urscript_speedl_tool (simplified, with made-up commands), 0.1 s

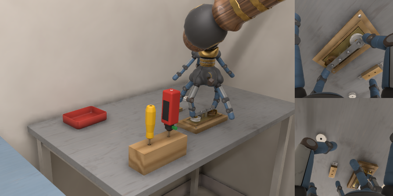R 274 400 1446, 0 100 0, 23 0 -97, 53, tips 0 -37 178, 144 0 159, 0 36 179, -144 0 159. L 237 454 1204, 1 100 0, -73 0 -68, 122, tips 0 71 179, 128 0 171, 0 -70 178, -128 0 170. Base. Camera 519, 1 32 95, 100 -2 0

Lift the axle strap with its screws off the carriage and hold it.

right: speedl(in_tool([0.000, 0.000, 0.000, 0.00, 0.00, 0.00]), a=5)
right: rq_move(184)
right: set_thumb([0.000, 0.000, 0.000])
right: set_index([0.000, 0.000, 0.000])
right: set_middle([0.000, 0.000, 0.000])
right: set_ring([0.000, 0.000, 0.000])
left: speedl(in_tool([-0.005, 0.004, -0.009, -0.08, 0.00, 0.00]), a=5)
left: rq_move(114)
left: set_thumb([0.000, 0.000, 0.000])
left: set_index([-0.041, 0.000, 0.017])
left: set_middle([0.000, 0.000, 0.000])
left: set_ring([0.022, 0.000, 0.015])
set_base([0.000, 0.000, 0.00])
